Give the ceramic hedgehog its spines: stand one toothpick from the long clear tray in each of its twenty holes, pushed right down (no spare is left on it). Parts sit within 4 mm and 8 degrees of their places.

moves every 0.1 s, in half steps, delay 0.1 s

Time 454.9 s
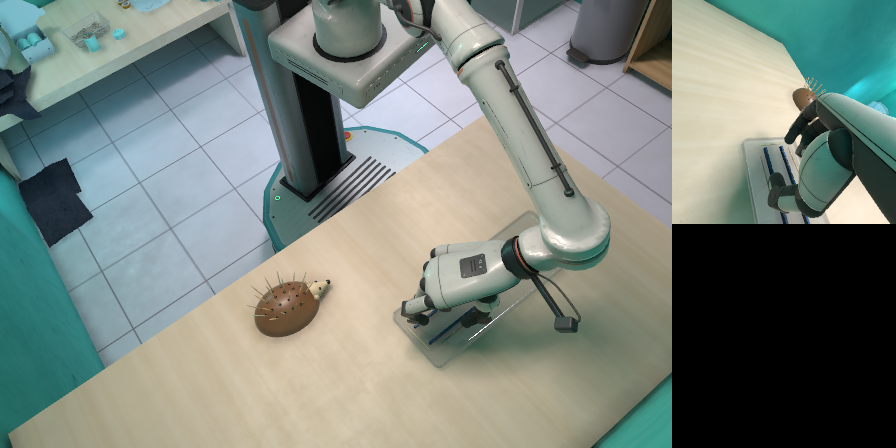C556 R525730346487599498401487501030t522530661i523602660m509562605r486558593l470555585e524633439

R512494488497464488500t501506498i501490499
R510498487495464487500i501495500
R511512490495468487500t500503500i500495500
R509520491496474489500i500496500
R506516496498484495500t500502500
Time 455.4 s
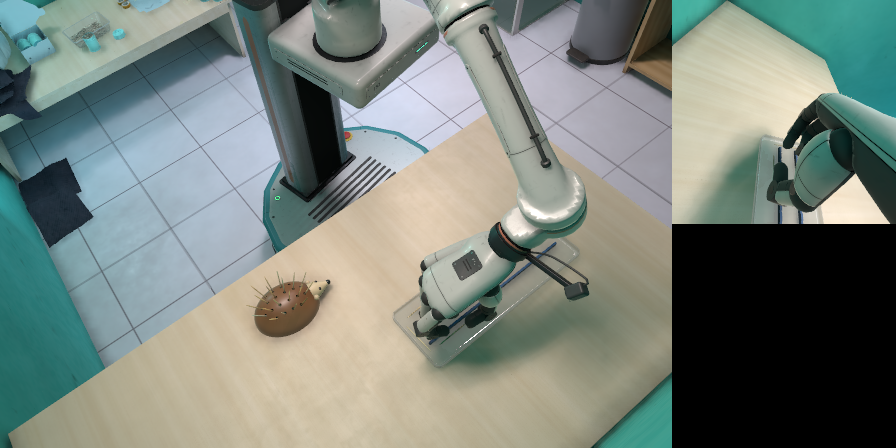C556 R529730342499600493405497469014t524541654i525590657m509562605r486558593l470555585e520619445

Rt500503500i500498500
Rt500504500
R499498502498500499500t500504500
Rt501503498i501495498m500500499r500500499l500500499
Rt500501500i500499500m499500500r500499500l501500500
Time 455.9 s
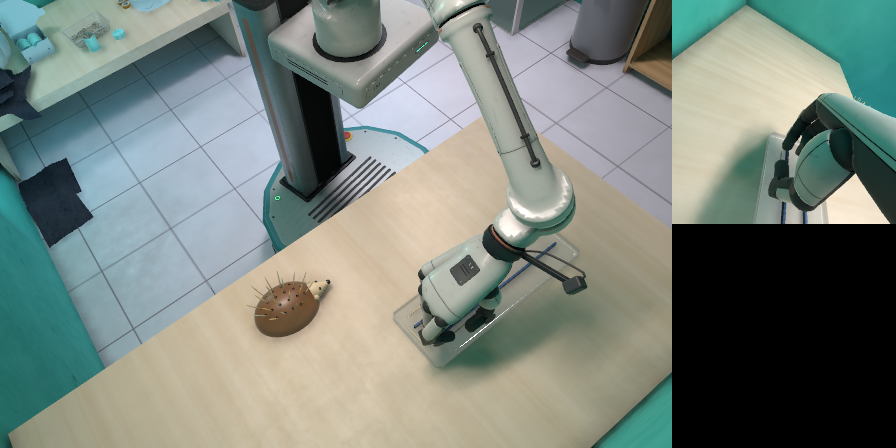C556 R530733341502600492408499462007t524546655i525587657m509562605r486558593l470555585e519617446

Rt500502499i500497499l500500499
Rt500500501i500502501m500500501r500500501l500500501
hold
hold
R499488497501508494500t500494500i499506500
R499478493499516488500t499489501i498511500
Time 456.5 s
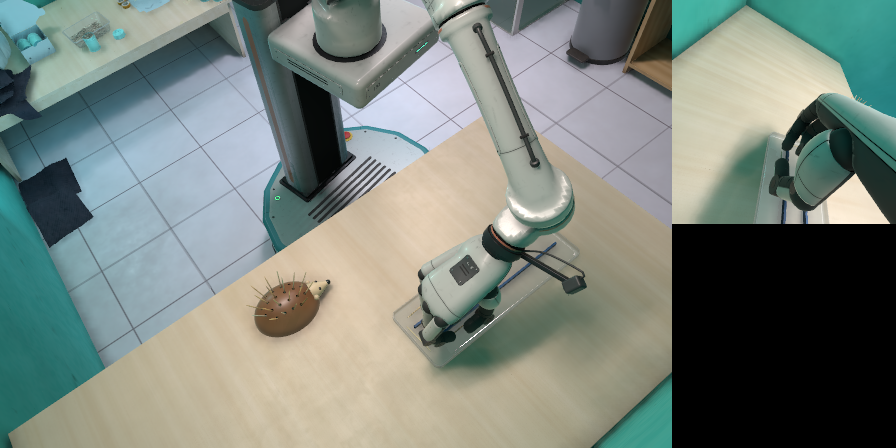C556 R530733341503600492407500462005t525547654i526586657m509562605r486557594l469555585e519617446

R499480493499522484500t498484502i497516502
R498490495500522485500t496484511i497517512
R499500493500520485500t497488512
R501506494500518487500
R499504497500512491500t498499503
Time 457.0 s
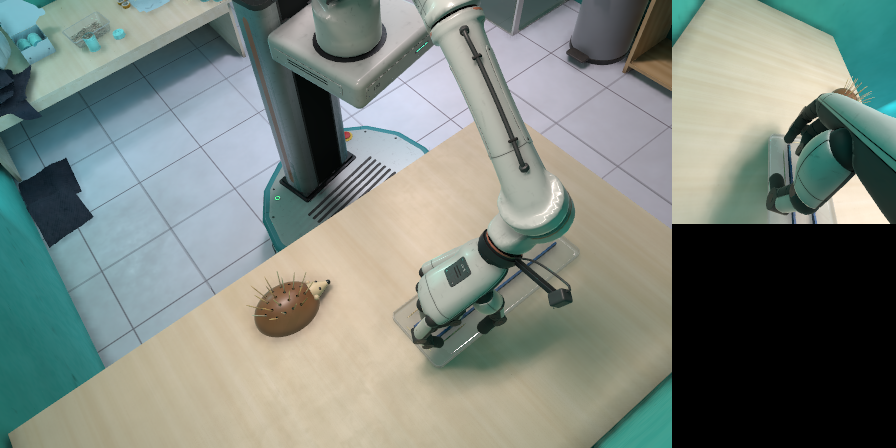C556 R531730339515598490403513481037t521526666i522608668m509562605r486557594l469555585e517619444

R498500499
hold
Rt502499500
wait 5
R499500502
R498504504
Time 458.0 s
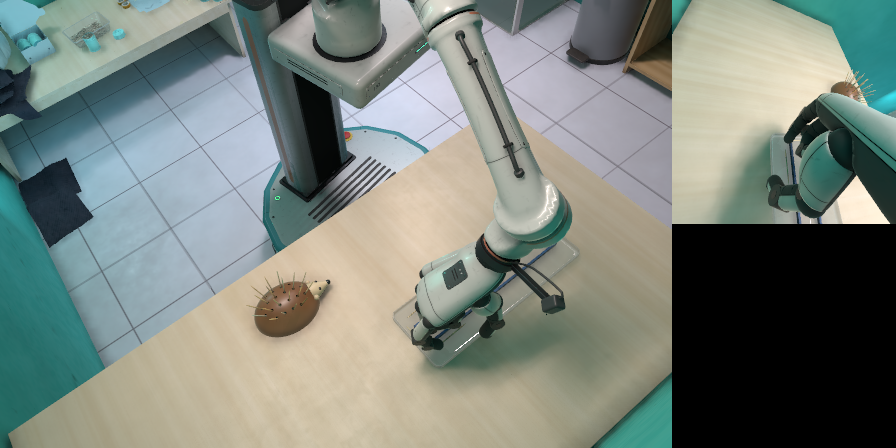C556 R531731338517598489402515484038t521525667i522608669m509562605r486557594l469555585e517620443

R500508504
R500510504
R498510504
R498508504
R498508504
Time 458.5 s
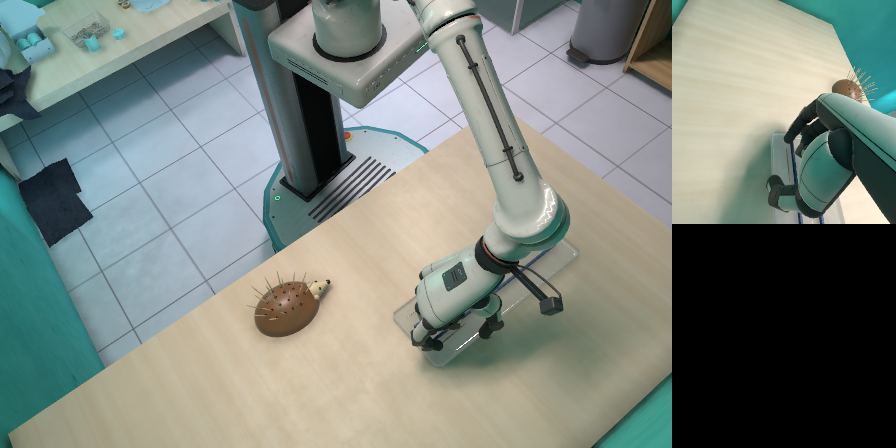C556 R531734339517598489402515484038t521525667i522608669m509562605r486557594l469555585e517620443

R498508504
R499504502
R499502502
R499502502
R499502502
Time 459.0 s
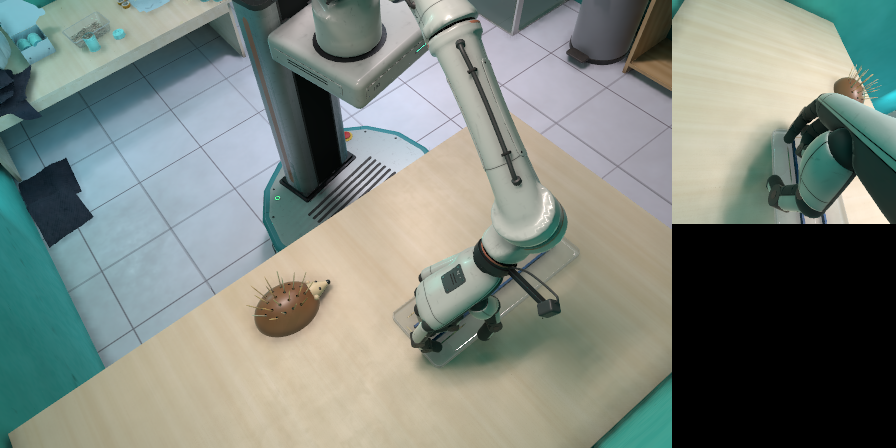C556 R530736339517598489402515484038t521525667i522608669m509562605r486557594l469555585e517621442

R501502503
R501502503
R499502502
R499502502
R499502502
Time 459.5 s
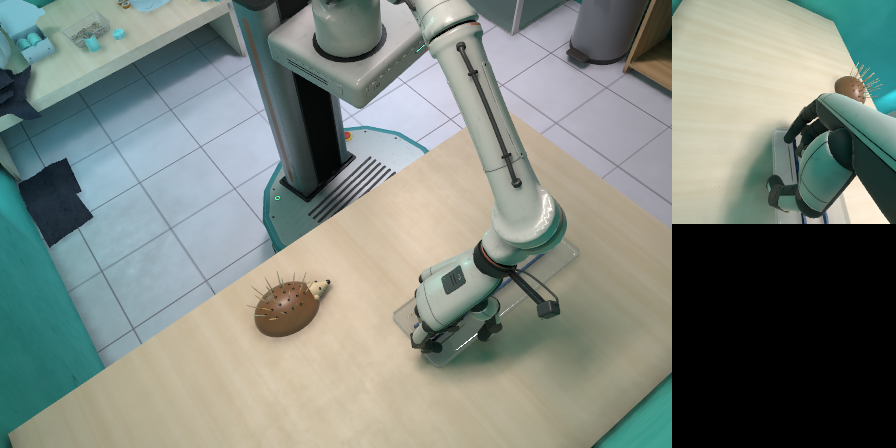C556 R531737339517598489402515484038t521525667i522608669m509562605r486557594l469555585e517622442

R499504502
R499498502
Ri499500501
hold
hold
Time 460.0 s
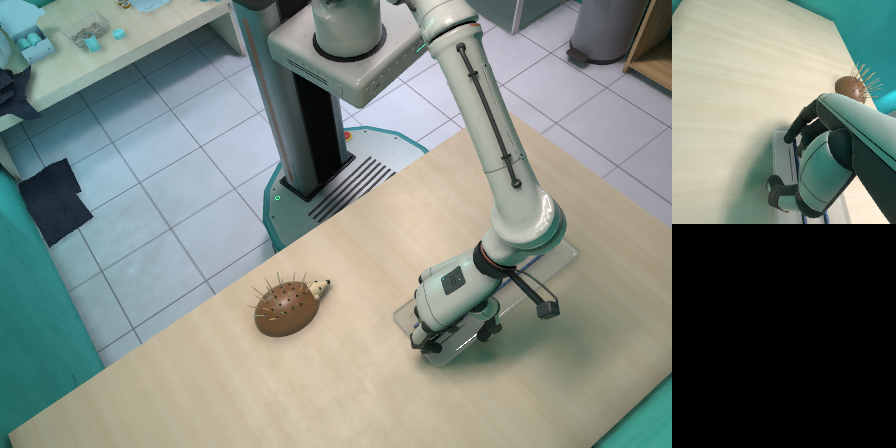C556 R530737339517598489402515484038t521525667i522608669m509562605r486557594l469555585e517622442

hold
Ri500501500
hold
R503498508
R506498511
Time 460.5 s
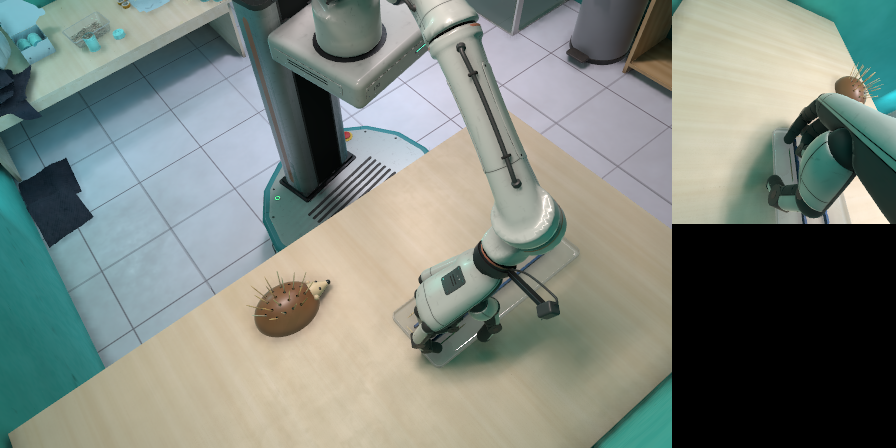C556 R530737339517598489402515484038t522525667i521608669m509562605r486557594l469555585e517622442

R506498511
R507498510
R509498509
R512498508
R513498506
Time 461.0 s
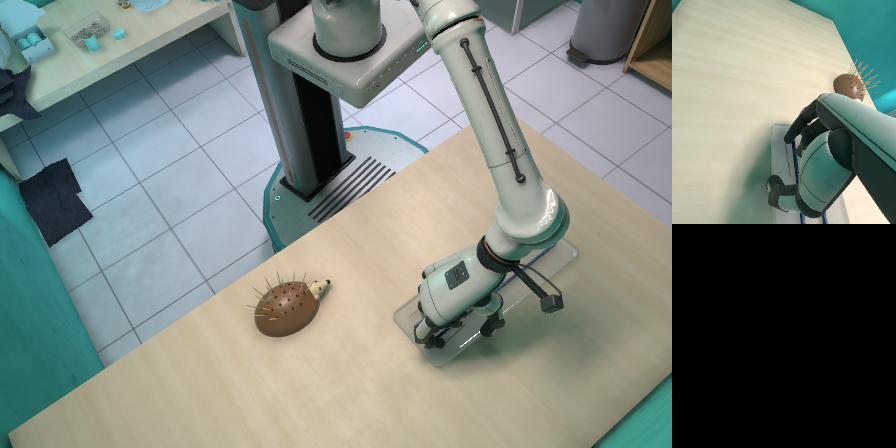C556 R532737341517598489402515484038t522525667i521608669m509562605r486557594l469555585e518621443

R513498501
R512498497i501500500
R511498494
R510498492
R509498491
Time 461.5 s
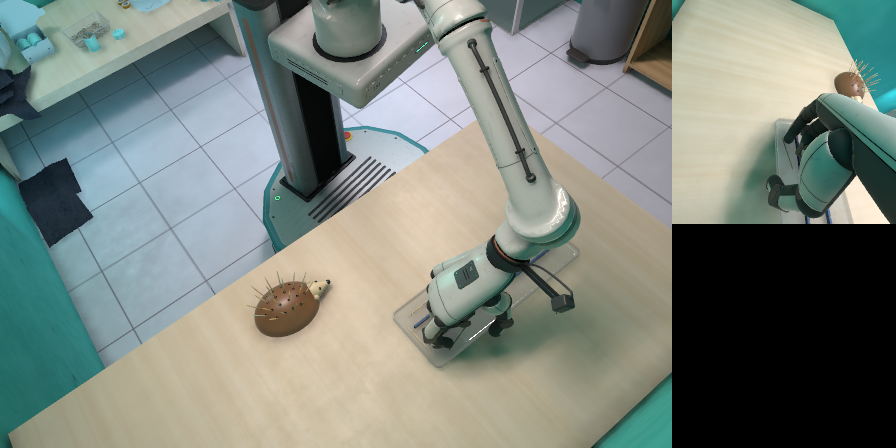C556 R536737341517598489402515484038t522525667i522608669m509562605r486557594l469555585e520622443

R506500496i499500500
R502496501
R499486502
R499476502
R499480502
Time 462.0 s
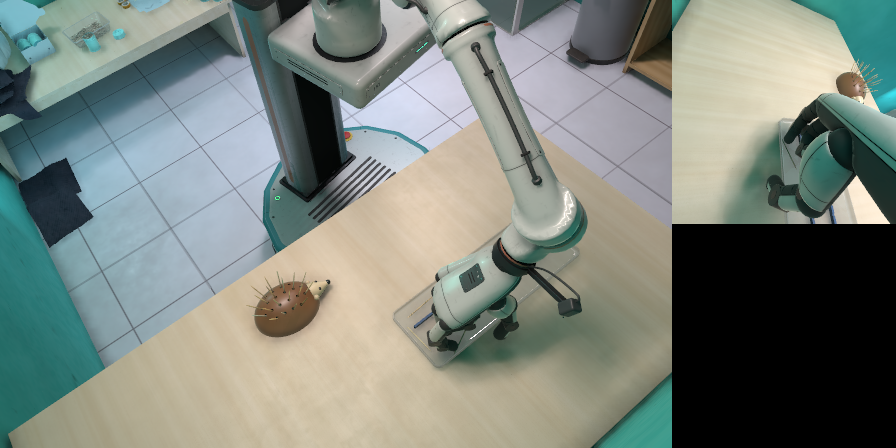C556 R537736340517598489402515484038t522525667i521608669m509562605r486557594l469555585e520624442

hold
hold
R494492508499492506500t500502496i501497495
R490486513500484513500t502508487i503492487
R488492517500482515500t502512488i502489488
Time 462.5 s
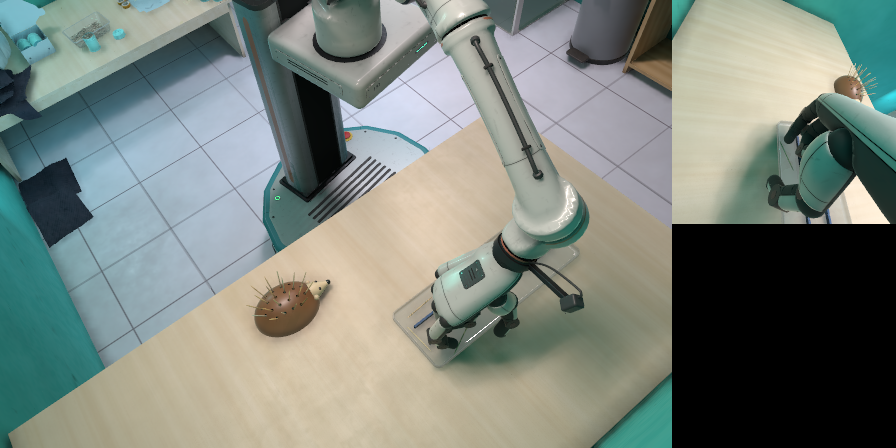C556 R537734340515598490403513482037t522526666i521607668m509562605r486557594l469555585e520622443

R488506517501482516500t502511492i502489493
R488518517501482516500t501508498i501490499
R492522514500486513500i501495500
R494516508499492506500i500495500
Rt500503500i500496500
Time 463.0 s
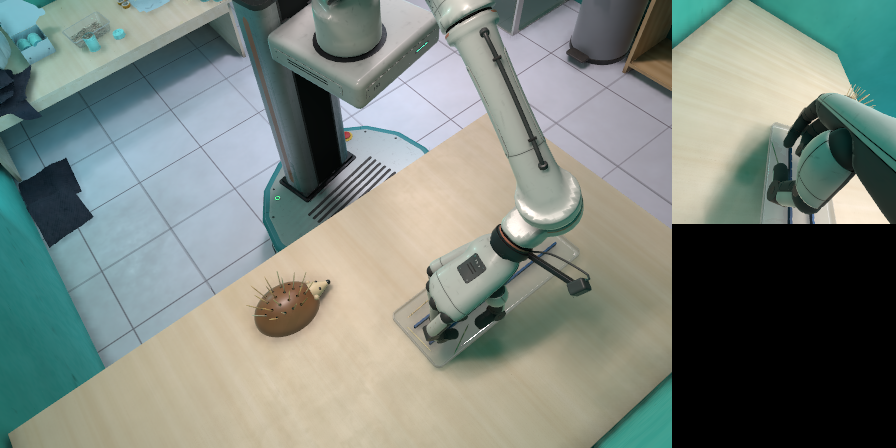C556 R533736344503600492406500466015t524540655i525592656m509562605r486557594l469555585e522619445

hold
Rt500503500
Rt500503500i500499500
Rt500501499i500497499r500500499l501500499
Rt501506497i502492497m500500496r500500496l501501497
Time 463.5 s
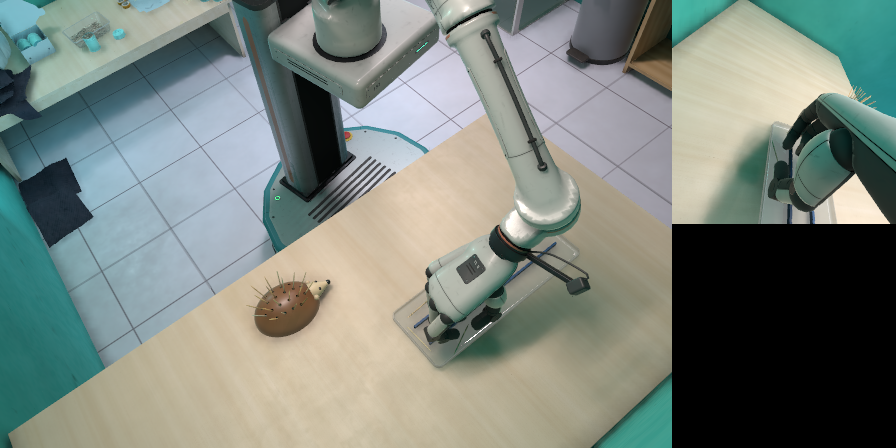C556 R533737344503600492406500465010t524544655i525588657m509562605r486557594l469555585e522619445

Rt500500499i500498499m499500500r500500499l501500500
Rt500500501i500502501m500500501r500500501l500500501
hold
Rt500500501
hold
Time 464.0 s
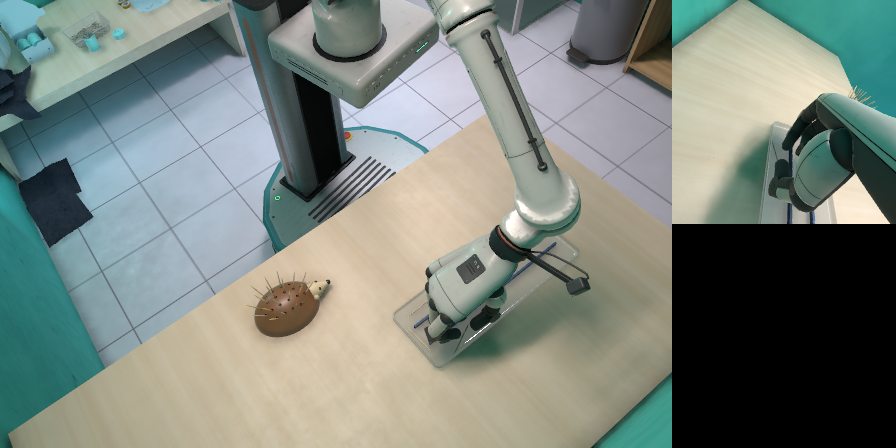C556 R533737344503600492406500465007t524545654i525587656m509562605r486557594l470555585e522619445

R500498504t500503500i500497500
R501506507500504500500t500503499i500497499l500500499
R502512510499506502500t501510497i501491496m500500496r500500497l500500497
R501512507499504502500t500501499i500498499m499500500r499500500l501500500
R500502504500502500500t500506497i501493497m500500498r500500498l501500498
Rt499497502i499503502m500500503r500500502l501500502
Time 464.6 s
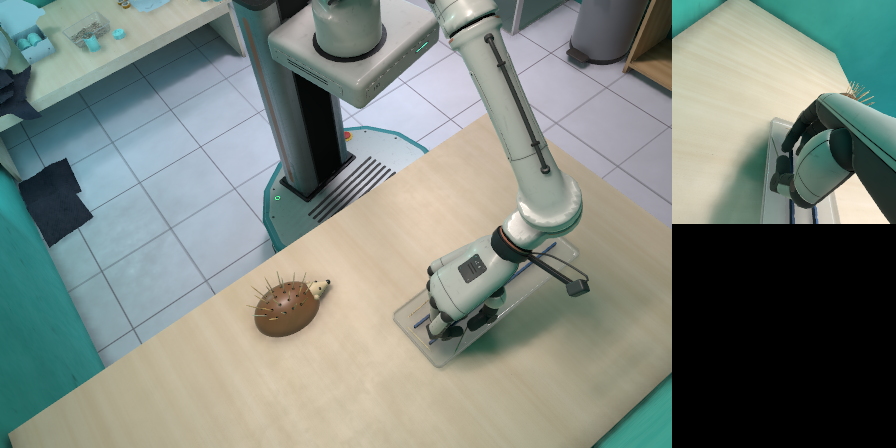C556 R533739345501600492405499468000t525552653i526581654m509561603r486557592l470555583e523621445

Rl500500501
hold
hold
R499500502
R499506502
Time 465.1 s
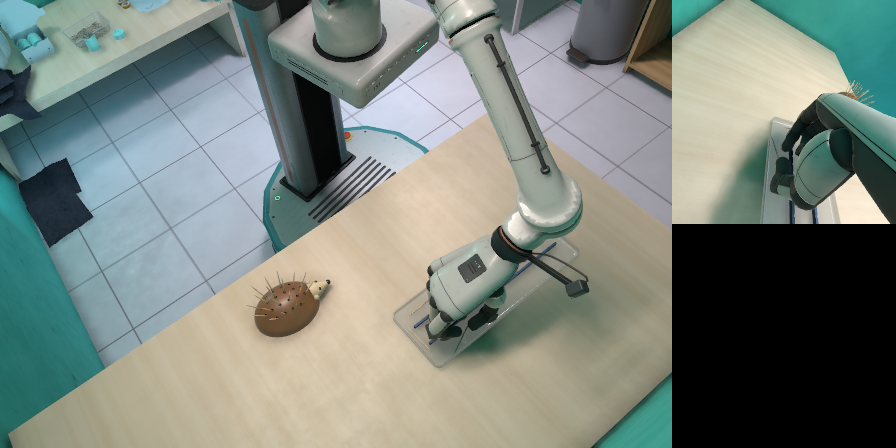C556 R533739345502600492405499468001t524550654i525584656m509562606r486557594l470555585e523621445

R499510502
R499508502
R500504500
R499502502
R499502502
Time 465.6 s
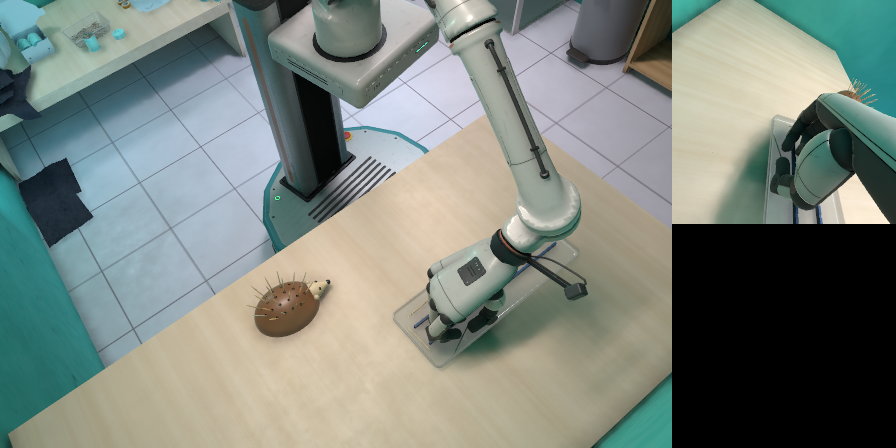C556 R533741345502600492405499468001t524550654i525584656m509562606r486557594l470555585e523622444

R499502502
R499502502
R499502502
R499504502
R499504502
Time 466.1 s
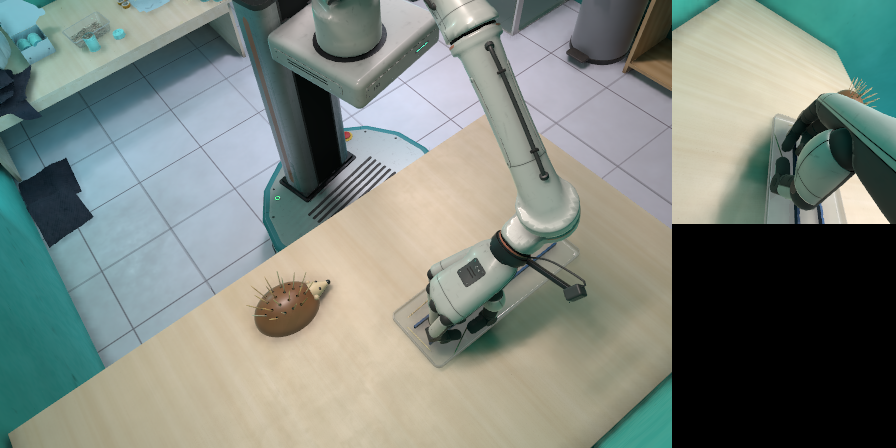C556 R533742345502600492405499468001t524550654i525584656m509562606r486557594l470555585e523622444

R499498502
Ri500501501
Rt501499501
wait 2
Rt500499500
hold
R496500500
R490500498500502500500t500503500i500497500
R487502494500504500500t500505500i500495500
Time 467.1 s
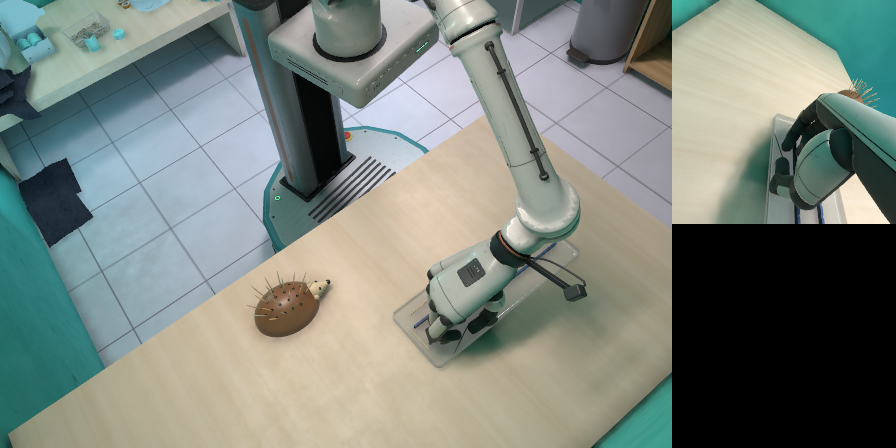C556 R533742345502600492405499468002t525549655i526584657m509562606r486557594l470555585e523623444

R489502495500506500500
R492500498t500504500i501496500
Ri501496501
Rt500503501i500496501
Rt500503501
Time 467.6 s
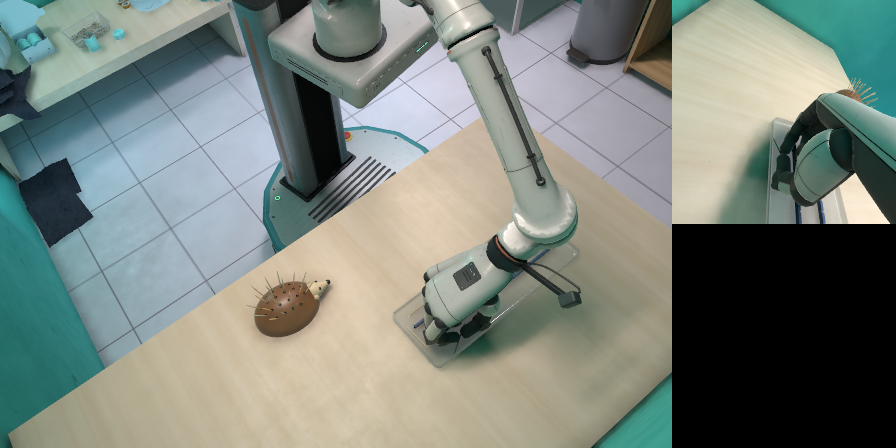C556 R531742344501600492404499471000t525555654i527577656m509561606r486557594l470555585e522624443

Rt500504500i500501500
Rt500500499i500499499
Rt500502498i501496498m500500497r500500497l501500498
Rm500499495r500500496l501501496
R499498502r500500496
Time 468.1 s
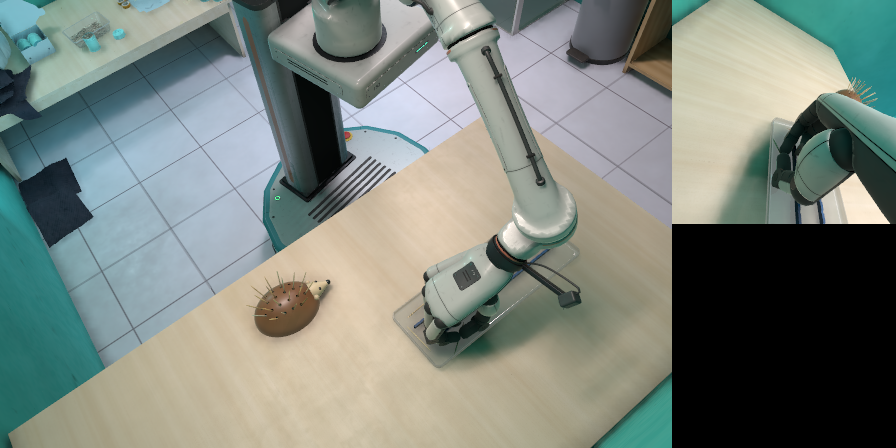C556 R531742344501600492404499471000t525556654i527576656m509562605r486557593l470555584e522624443

R499494502m500500495r500500496l501501496
R499490502m500500495r500500496l500501497
R500488500
Rm500500496r500501496l500501497
hold
